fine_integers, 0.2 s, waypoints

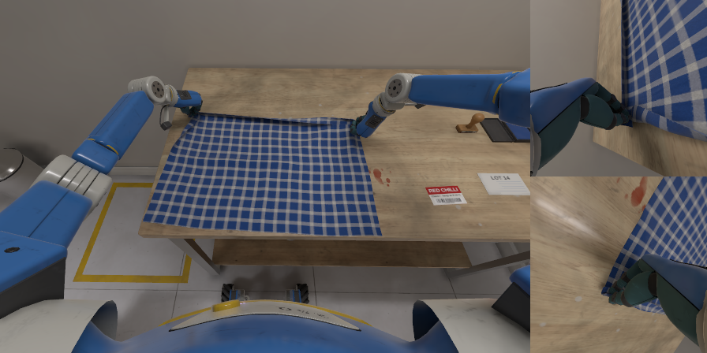R 696 -318 920, 77 1 -64, -58 42 -69, 0, tips 12 37 126, 21 50 125, 4 51 126. L 761 260 910, 37 22 -90, -55 84 -2, 0, tips 16 -42 124, 22 -50 125, 4 -52 125. Base. Head 0 58. Camera 123 0 1498, 53 0 -85, 0 -100 0
69631,-31781,91958,-12593,19715,-5808,0,1200,3657,12575,2073,4990,12548,366,5114,12610,76118,25972,90999,-7778,25882,1524,0,1605,-4201,12432,2215,-4993,12528,400,-5183,12538,0,0,0,-11,10116

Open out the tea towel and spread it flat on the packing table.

71201,-32632,91869,-12585,19718,-5824,0,1692,5664,11945,1973,3910,12138,481,4397,12183,76357,25080,90904,-7776,25883,1534,2,1608,-5495,11937,1966,-4016,12093,444,-4707,12313,-6,-1,0,-22,10111
